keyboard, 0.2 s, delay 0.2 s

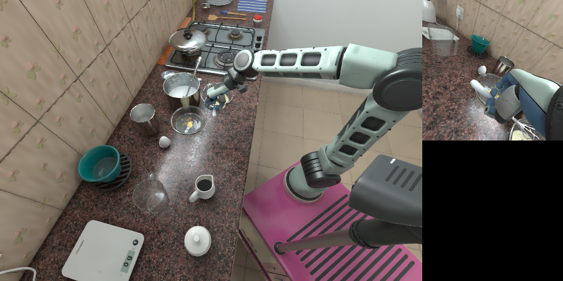R 4 588 517, -8 96 -27, -100 -9 0, 1, tips 15 28 91, 16 45 92, 5 38 53, -8 35 48, -18 35 43. Camera 742, -1 85 53, 100 1 0

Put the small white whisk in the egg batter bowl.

> a29 f3 s22 k3 q3 x1
